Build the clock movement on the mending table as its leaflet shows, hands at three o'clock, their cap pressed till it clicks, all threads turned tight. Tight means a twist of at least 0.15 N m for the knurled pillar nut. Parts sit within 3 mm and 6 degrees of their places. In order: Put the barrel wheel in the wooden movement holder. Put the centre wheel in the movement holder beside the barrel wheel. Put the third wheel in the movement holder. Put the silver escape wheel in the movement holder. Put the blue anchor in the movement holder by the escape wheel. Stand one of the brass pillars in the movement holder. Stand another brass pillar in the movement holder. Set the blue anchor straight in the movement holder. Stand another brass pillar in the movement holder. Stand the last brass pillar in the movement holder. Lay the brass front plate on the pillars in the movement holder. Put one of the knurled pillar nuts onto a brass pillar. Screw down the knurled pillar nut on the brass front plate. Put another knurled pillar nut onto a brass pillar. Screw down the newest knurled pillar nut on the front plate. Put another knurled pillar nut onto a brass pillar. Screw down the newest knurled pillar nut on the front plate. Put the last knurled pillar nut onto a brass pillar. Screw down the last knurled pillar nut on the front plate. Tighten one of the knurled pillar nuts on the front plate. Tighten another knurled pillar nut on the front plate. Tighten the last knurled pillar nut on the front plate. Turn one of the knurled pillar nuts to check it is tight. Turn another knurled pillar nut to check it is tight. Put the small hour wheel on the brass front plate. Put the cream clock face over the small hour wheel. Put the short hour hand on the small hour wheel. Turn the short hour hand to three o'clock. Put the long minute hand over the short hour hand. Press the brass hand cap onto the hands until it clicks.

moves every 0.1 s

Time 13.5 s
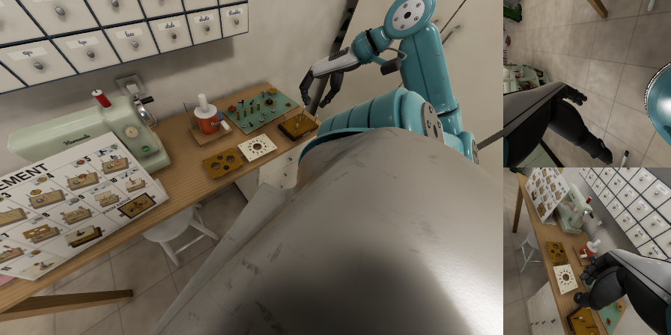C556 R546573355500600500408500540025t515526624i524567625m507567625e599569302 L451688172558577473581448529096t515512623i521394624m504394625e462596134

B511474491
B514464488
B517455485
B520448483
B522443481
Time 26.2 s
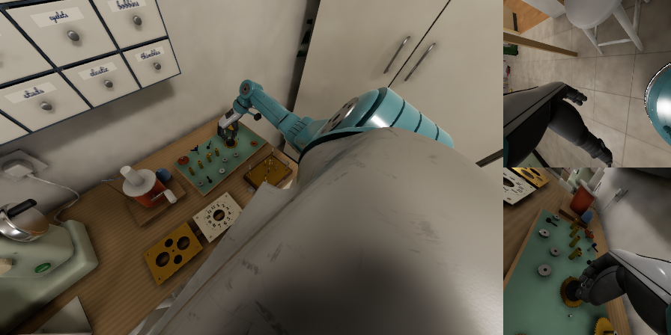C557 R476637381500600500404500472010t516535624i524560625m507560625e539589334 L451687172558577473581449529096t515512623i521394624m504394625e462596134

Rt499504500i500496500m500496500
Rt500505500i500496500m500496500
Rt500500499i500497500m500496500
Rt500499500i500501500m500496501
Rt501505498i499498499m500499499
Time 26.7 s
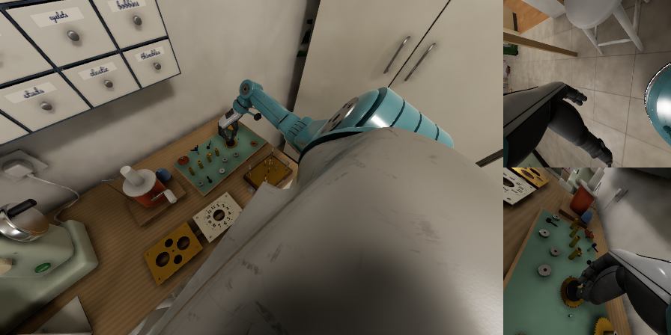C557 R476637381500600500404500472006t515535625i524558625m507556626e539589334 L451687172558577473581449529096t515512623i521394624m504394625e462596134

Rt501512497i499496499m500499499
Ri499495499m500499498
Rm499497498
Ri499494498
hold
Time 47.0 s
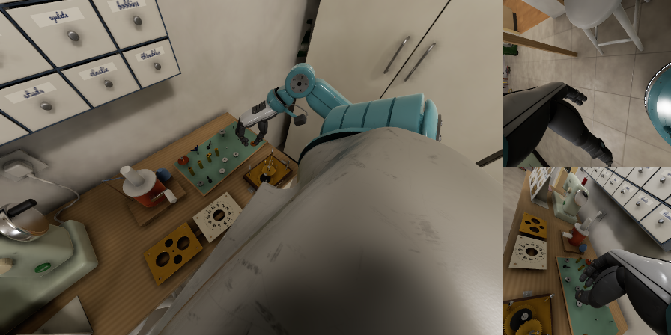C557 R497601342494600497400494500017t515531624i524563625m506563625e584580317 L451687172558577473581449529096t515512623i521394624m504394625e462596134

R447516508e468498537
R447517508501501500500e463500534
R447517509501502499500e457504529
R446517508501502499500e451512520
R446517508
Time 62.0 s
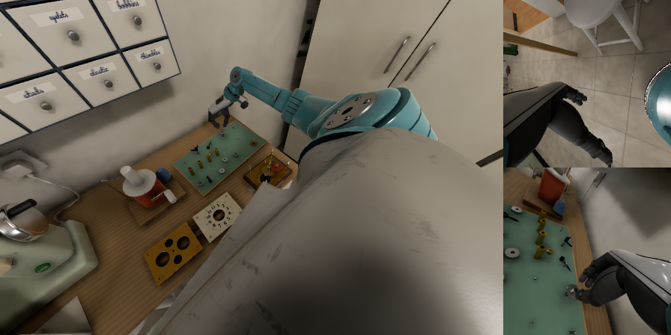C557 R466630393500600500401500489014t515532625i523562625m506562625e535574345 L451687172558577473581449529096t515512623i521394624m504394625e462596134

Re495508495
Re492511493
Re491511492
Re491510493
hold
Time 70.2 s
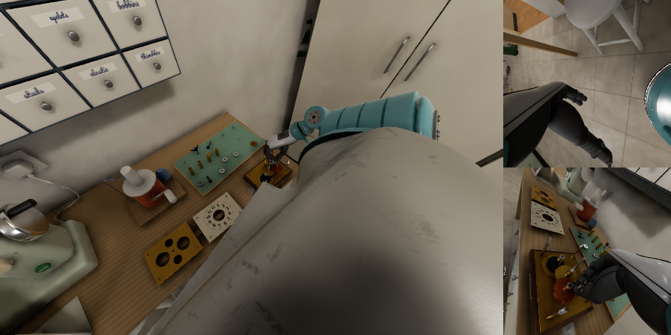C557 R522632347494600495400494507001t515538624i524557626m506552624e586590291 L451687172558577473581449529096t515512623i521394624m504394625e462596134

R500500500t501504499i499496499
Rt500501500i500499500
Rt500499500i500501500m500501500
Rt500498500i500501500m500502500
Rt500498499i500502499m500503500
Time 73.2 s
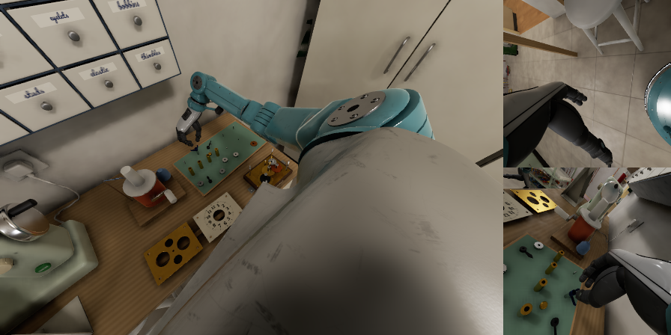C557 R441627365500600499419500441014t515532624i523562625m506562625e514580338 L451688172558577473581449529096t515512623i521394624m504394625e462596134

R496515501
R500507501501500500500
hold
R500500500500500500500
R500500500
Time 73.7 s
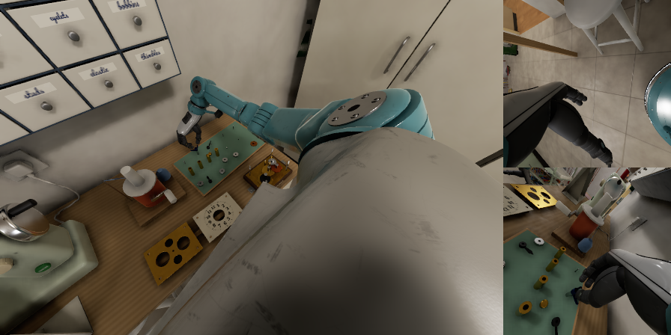C557 R440630365500600500419500441014t515532624i523562625m506562625e512580337 L451688172558577473581449529096t515512623i521394624m504394625e462596134

hold
hold
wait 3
R500504501t500498500i500502500m500502500
R500508501
R499511501
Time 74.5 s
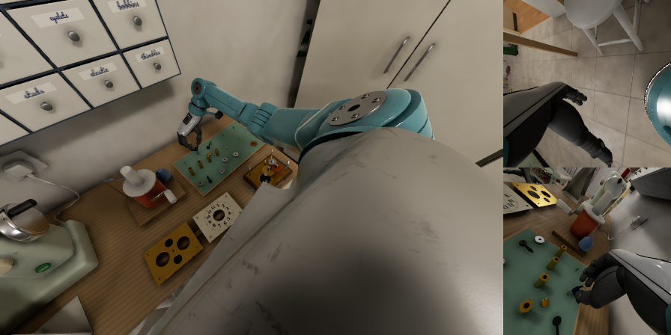C557 R440631365500600500419500441017t515531624i523563625m506563625e511580337 L451688172558577473581449529096t515512623i521394624m504394625e462596134

R499511501
R499511500
R500510500
R500507500
hold
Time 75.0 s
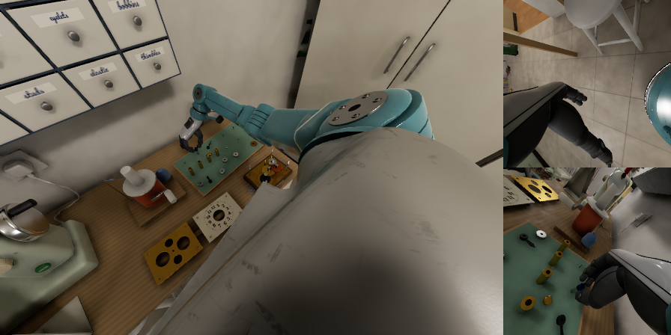C557 R440637365500600500419500441018t514530624i524564625m506564625e509580336 L451688172558577473581449529096t515512623i521394624m504394625e462596134

R500500500
hold
Rt501503500i500498500m500498500
Rt501505500i500496500m500496500
Ri500496500m500496500
Rt500504500i500495500m500496500
Rt500504500i500495500m500496500
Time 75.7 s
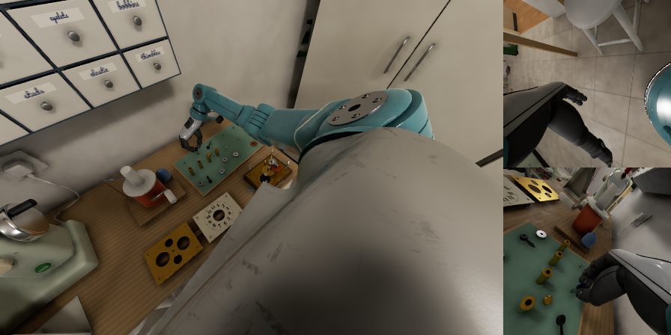C557 R440637365500600500419500441010t515535624i524560625m506560625e509580336 L451688172558577473581449529096t515512623i521394624m504394625e462596134

Ri500495500m500496500
Rt500499500i500499500m500495500
Rm500495500
Rm500495500
Rt500504499i500497499m500500499
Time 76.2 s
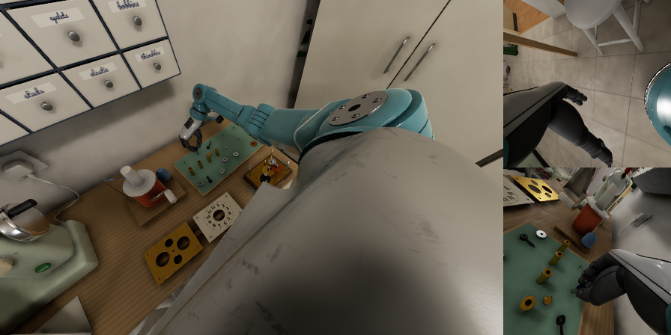C557 R440637365500600500419500441005t515534624i524558626m506553625e509580336 L451688172558577473581449529096t515512623i521394624m504394625e462596134

Rt501509498i499495499m500499499
Rt501511497i499494498m500498498
hold
Ri499494498m500496498
hold
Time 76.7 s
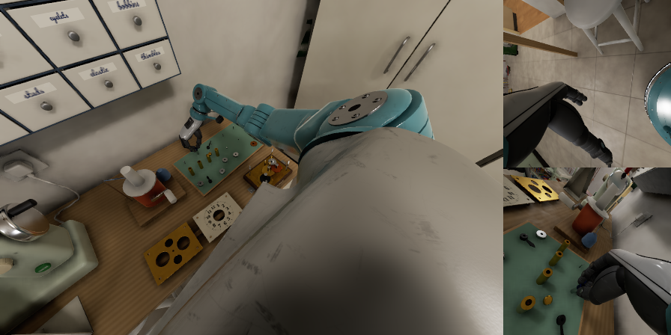C557 R440637365500600500419500441002t515538624i524556625m506553625e509580336 L451688172558577473581449529096t515512623i521394624m504394625e462596134

hold
R500489500
R500479500
R501478499500503500500
R502483498500508500500i498493498m500499500
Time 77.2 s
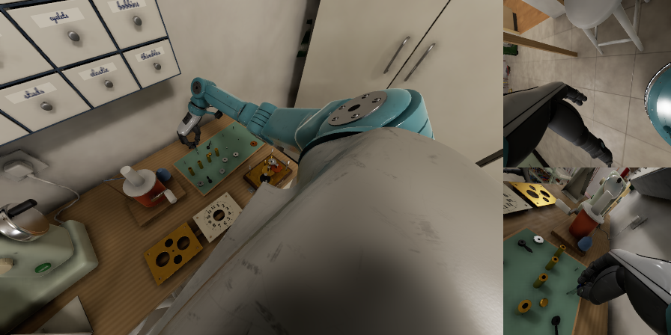C557 R440631365500600500419500441001t515538624i524557626m506551624e512580337 L451688172558577473581449529096t515512623i521394624m504394625e462596134

R504488497500512500500
R505490497500515500500
R505492496500517500500
R504493496500518501500t502509498i498492497
R504494495499518501500t502510497i498491496
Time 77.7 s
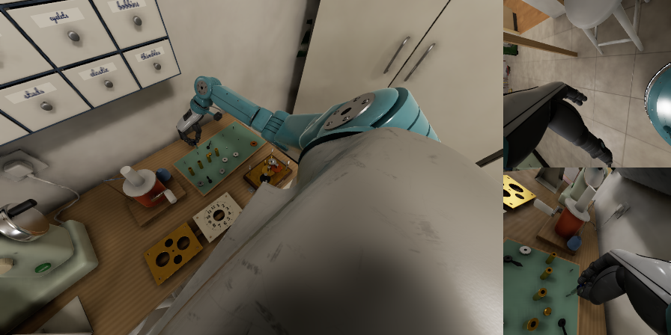C557 R442625364500600500407500464001t515538624i524557626m506551624e523586336 L451688172558577473581449529096t515512623i521394624m504394625e462596134

R505493495499517500500t502511496m500498499
R505494496500517500500
R505494496500517500500t503511496
R505494495500517500500i497490497
R505493495500518500500
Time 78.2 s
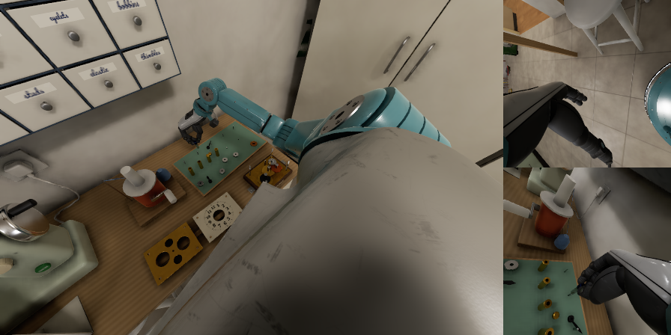C557 R445622361500600500400500498000t515539624i524557626m506551624e531590333 L451688172558577473581449529096t515512623i521394624m504394625e462596134

R504493496499518500500
R504494496499517500500
R504495496500516500500
R504495496500514500500t502506498i498491496m500501500
R503498497500510500500
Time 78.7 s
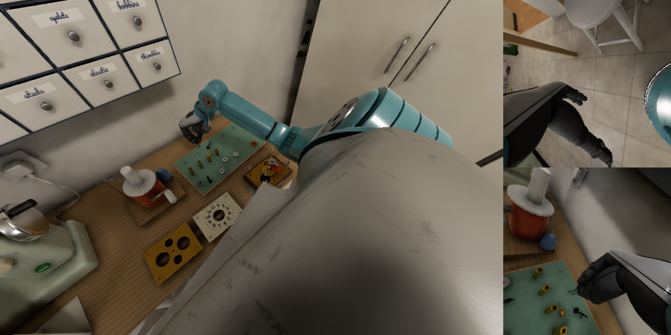C557 R447619359499600500403499526000t515539624i524557626m506551624e534593329 L451688172558577473581449529096t515512623i521394624m504394625e462596134

R502501498500507499500
Ri498492497m500501501
R500501499500501500500
hold
hold
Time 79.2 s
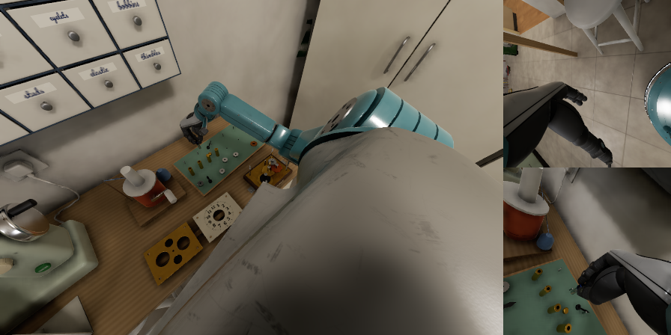C557 R448619358500600500406500534001t515538624i524557626m506552624e535594328 L451688172558577473581449529096t515512623i521394624m504394625e462596134

B500500499
B498502492
B495505478
B493508461
B490511448
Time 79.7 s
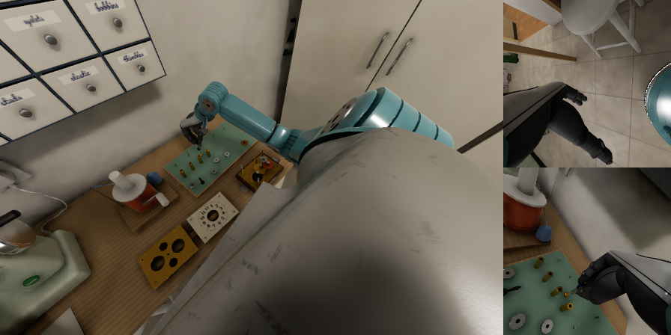C557 R448619358500600500406500534001t515538624i524557626m506552624e532594329 L451688172558577473581449529096t515512623i521394624m504394625e464596134

B488514439
B487515433
B487515431
B487515433
B489513440
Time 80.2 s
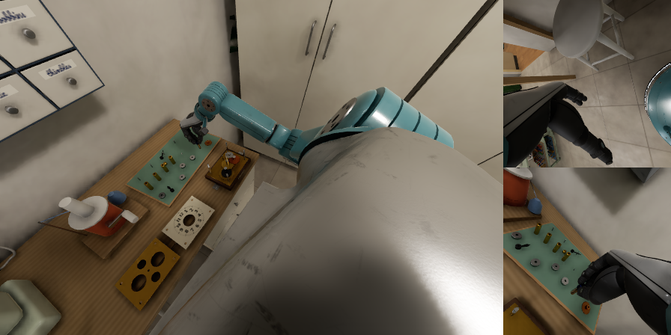C557 R448619358500600500406500534001t515538624i524557626m506552624e532594329 L451688172558577473581449529096t515512623i521394624m504394625e464596134

B491511450
B493508463
B496505479
hold
hold
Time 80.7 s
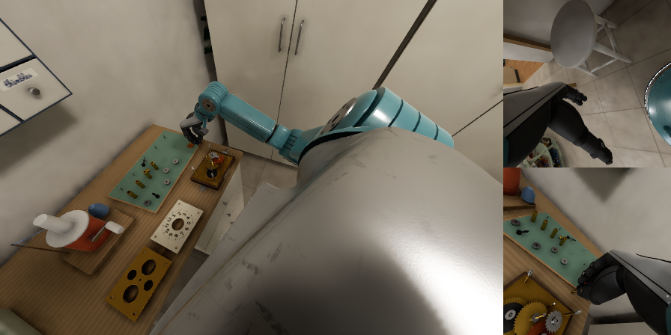C556 R448619358500600500406500534001t515538624i524557626m506552624e535594328 L451688172558577473581449529096t515512623i521394624m504394625e462596134

hold
hold
hold
R501498499500504500500
R502497498500508500500
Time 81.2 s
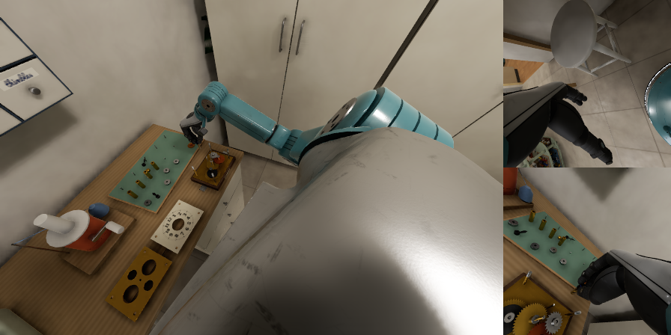C557 R448618358500600500407500536001t515538624i524557626m506552624e535594328 L451688172558577473581449529096t515512623i521394624m504394625e462596134

R503498497500512501500
R504499496501515501500
R505501496501518500500
R505501496501519500500
R505501495501518500500
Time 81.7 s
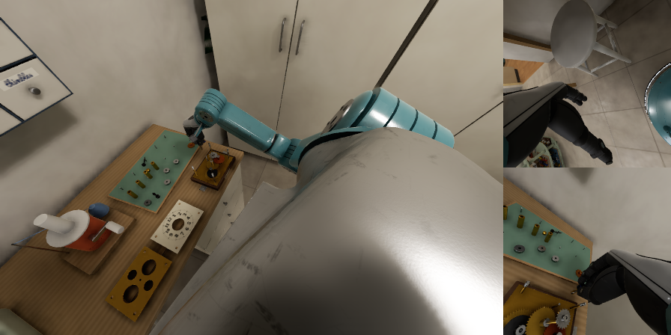C557 R450618356499600502423498563001t515538624i524557626m506552624e534598323 L451688172558577473581449529096t515512623i521394624m504394625e462596134

R505501495501518500500
R505501495500518501500
R504501496500518501500
R505501496501518500500
R505501496501518500500
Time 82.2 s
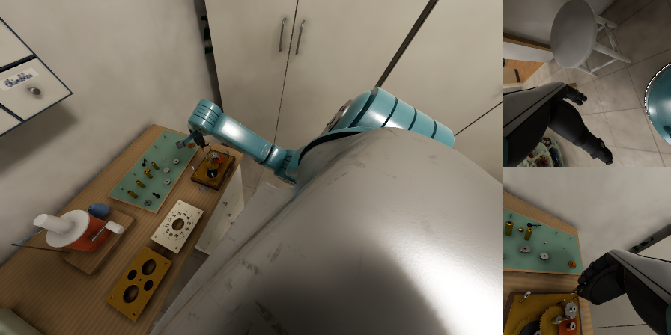C557 R453619354498600503448497585001t515538624i524557626m506552624e531602316 L451688172558577473581449529096t515512623i521394624m504394625e462596134

R505501495501518500500t503507498
R504501495501518500500
R504502496500516500500
R503503497500513500500
R502505498500509500500
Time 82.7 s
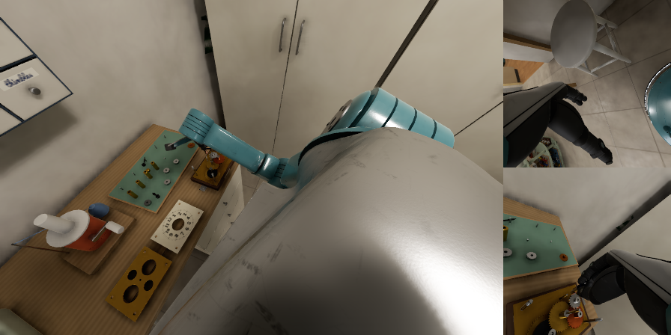C557 R455620352499600504474496596001t515538624i524557626m506552624e526605310 L451688172558577473581449529096t515512623i521394624m504394625e462596134

R501506499501505500500
R501505499
hold
hold
hold
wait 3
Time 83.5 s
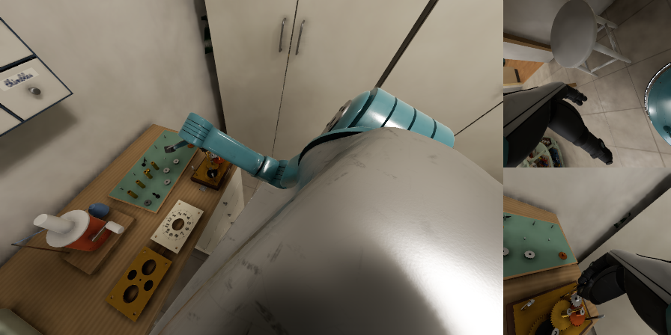C557 R455621352499600505477495597001t515538624i524557626m506552624e526605308 L451688172558577473581449529096t515512623i521394624m504394625e462596134

R499501499500505502500
R499502497500509504500
R499502497500507503500
R499502499
R500502500
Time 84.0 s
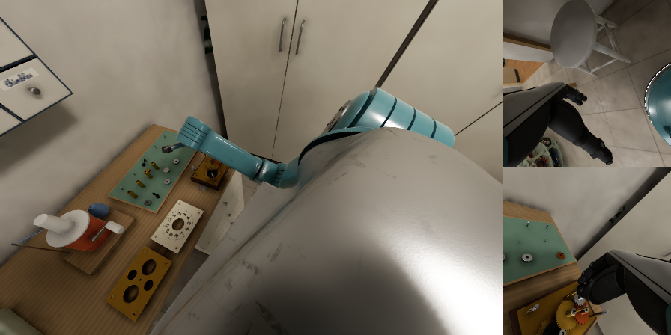C557 R455622351495600505485494599001t515538624i524557626m506552624e525606306 L451688172558577473581449529096t515512623i521394624m504394625e462596134

R500502500
R500503500
R500505500
hold
hold
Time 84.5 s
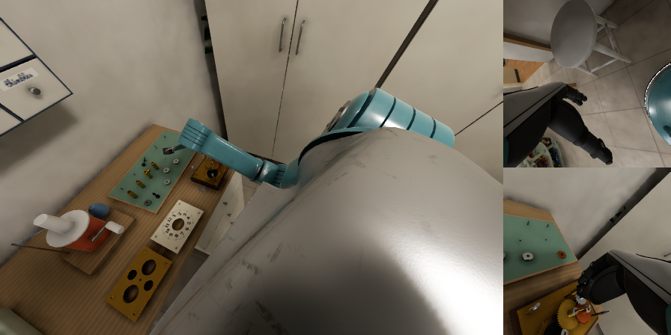C557 R455624351496600505485494599001t515538624i524557626m506552624e525607305 L451688172558577473581449529096t515512623i521394624m504394625e462596134

hold
R500510500
R500520500499500501500
R500522500
R500517500
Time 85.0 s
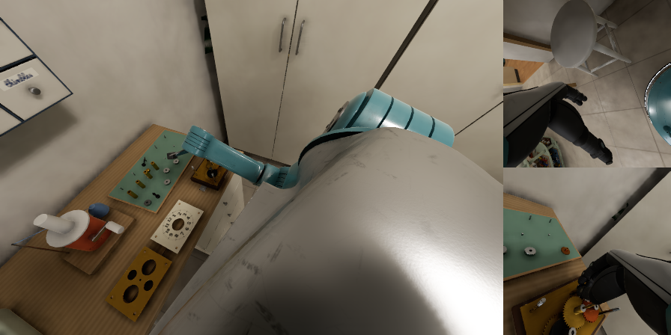C557 R455630351495600504485495599001t515538624i524557626m506552624e527607304 L451688172558577473581449529096t515512623i521394624m504394625e462596134

R500510500
R500504500
hold
Rt503508498i498491497
Rt502507498i499493497
Rt501502499i499497499
Rt500499500i500501500
Rt500498500i499501500m500502500
Rt500498500i500502500m500503500
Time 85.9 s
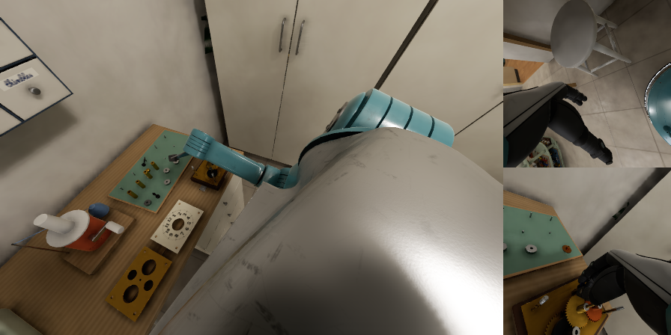C557 R455632351495600504485495599003t515537624i524558626m506552624e528608303 L451688172558577473581449529096t515512623i521394624m504394625e462596134

Rt500497500i500502500m500504500
Rt500496500i500504500m500505501
Rt500498500m500505501
hold
Ri500500499m500503500
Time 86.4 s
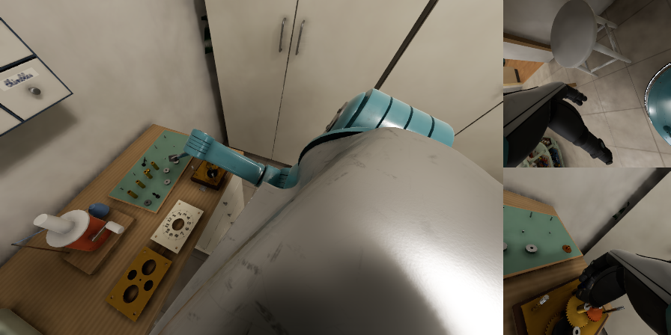C557 R455633351495600504485495599011t515534624i524563626m506558625e528608303 L451688172558577473581449529096t515512623i521394624m504394625e462596134

R500498500t500499500m500503500
R499487500i500499500
R496476500500499500500e492496509
R485476498500494499500m500501500
R473483497500489499500
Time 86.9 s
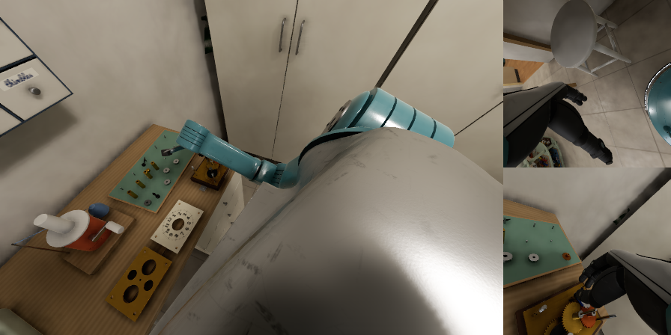C557 R450624350495600504480495598013t515533624i524562626m506561625e524606306 L451688172558577473581449529096t515512623i521394624m504394625e462596134

R462491496499485499500
R456497496499483498500t500499501
R453499495499482498500e472487512
R452499495499482499500e475483519
R453499495500481499500e475481518
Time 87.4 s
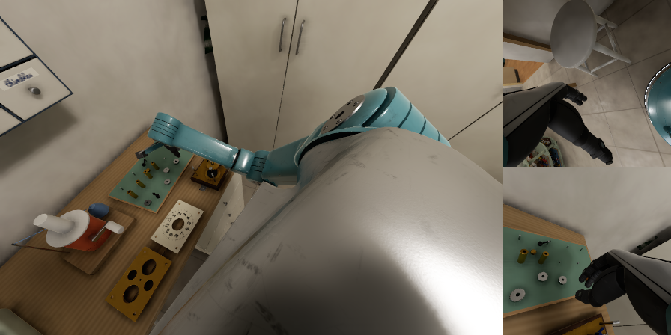C557 R427623348498600501450498587014t515532625i524562626m506561625e510600313 L451688172558577473581449529096t515512623i521394624m504394625e462596134

R453500495500481499500e474479516
R452500495499482500500e472476514
R454500495499482500500e472474514
R460505496499484499500e475476510
R468512497499488500500e479482503
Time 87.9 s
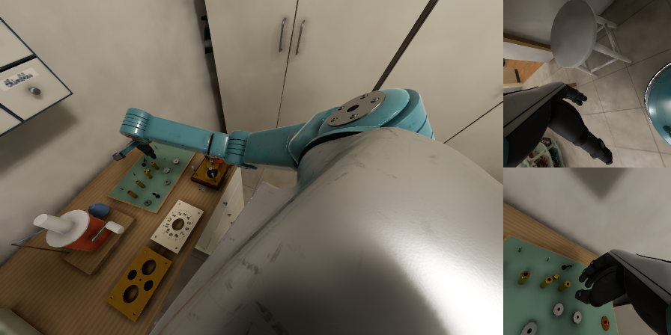C557 R404624345500600500426500567014t515532625i524562626m506561625e495587320 L451688172558577473581449529096t515512623i521394624m504394625e462596134

R481517498499493500500
R492517498500496501500
R498511499
R500505500
hold
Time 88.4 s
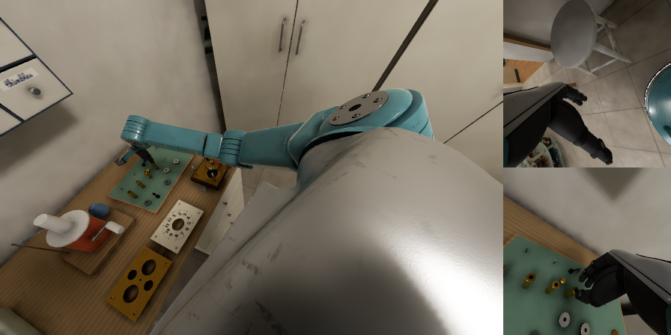C557 R401630345500600500423500563014t515532625i524562626m506561625e492585318 L451688172558577473581449529096t515512623i521394624m504394625e462596134

hold
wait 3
R501504500t500495500i500505500m500505501
R501509500500500499500
R501513500
R500513500m500502500
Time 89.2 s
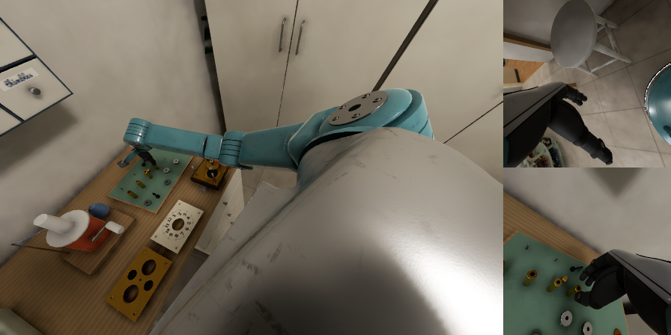C557 R401633345500600500423500563023t515528625i524566626m506566626e492586318 L451688172558577473581449529096t515512623i521394624m504394625e462596134

R500513500
R500511500
R500507500
hold
hold
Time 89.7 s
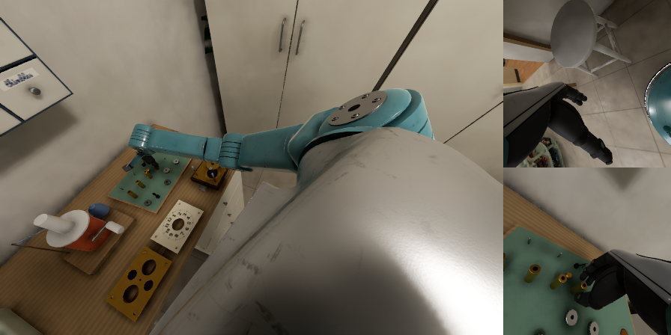C557 R401637345500600500423500563024t515527625i524566626m506566625e492586317 L451688172558577473581449529096t515512623i521394624m504394625e462596134

hold
Rt500507500i500494500m500495500
hold
R500500500i500494500m500495500
Rt500506500i500494500m500495500
Rt500505500i500494500m500495500
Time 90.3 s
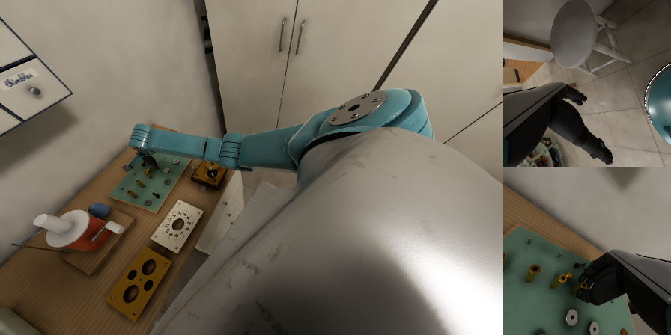C557 R401637345500600500423500563009t515535625i524559626m506560626e492586317 L451688172558577473581449529096t515512623i521394624m504394625e462596134

Rt500506500i500493500m500495500
Rt500500499i499499499m500494499
Rt501505498i499496498m500498499
Rt502510497i498495498m500497498
Rt502514496i499494498
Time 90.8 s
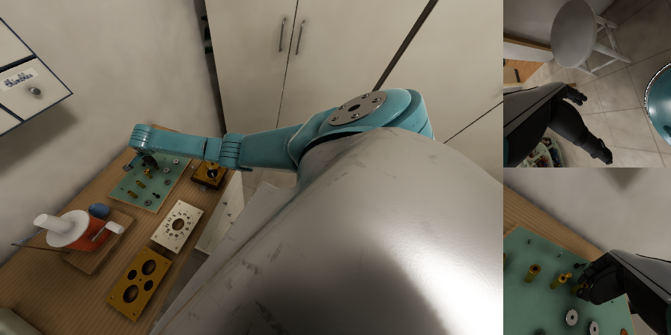C557 R401637345500600500423500563006t515536625i524557626m506557625e492586317 L451688172558577473581449529096t515512623i521394624m504394625e462596134

Rm500497498
Rt501511497i498493498m500496498
Ri498493498
hold
hold
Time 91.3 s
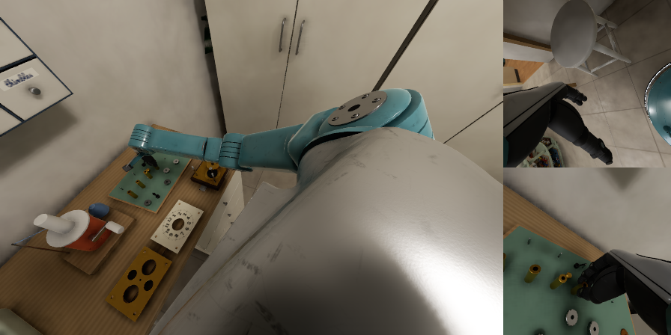C557 R401637345500600500423500563005t514537625i524557626m507557625e492586317 L451688172558577473581449529096t515512623i521394624m504394625e462596134

R500486500
R502472501
R513466504500498500500
R526470508500496500500
R539476512500493501500t502512496i498492497m499495498
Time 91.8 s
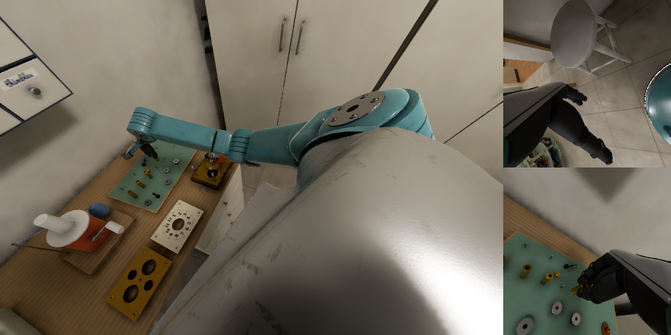C557 R406625347500600500421500561005t514537625i524557626m507557625e497587322 L451688172558577473581449529096t515512623i521394624m504394625e462596134

R547481515500491501500t502514495m499494497
R551484516501491501500i498491497
R551484516501491501500
R552485516500491500500
R552485517500491500500e553489520
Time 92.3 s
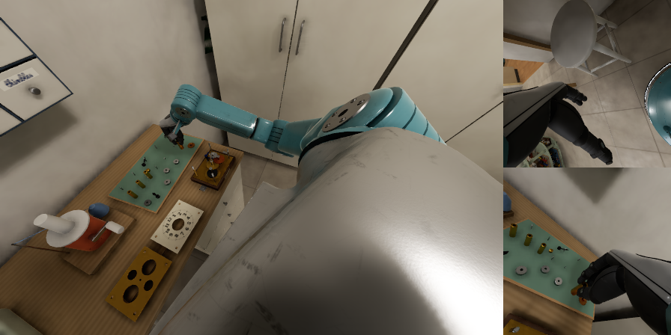C557 R435615356498600501411497546004t514537624i524557626m506557625e523589333 L451688172558577473581449529096t515512623i521394624m504394625e462596134

R551485517500491500500
R549486516500491501500
R542493513500492501500
R533501510500494500500
R519510507
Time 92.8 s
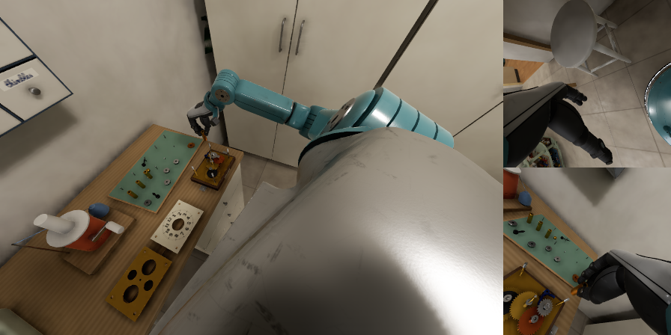C557 R455611362496600502406496534004t514537624i524557626m506557625e548582339 L451688172558577473581449529096t515512623i521394624m504394625e462596134

R508515503
R502512501t502512496i498492497m500495498
Rt502510497i498493498m500496499
hold
Rm500496498
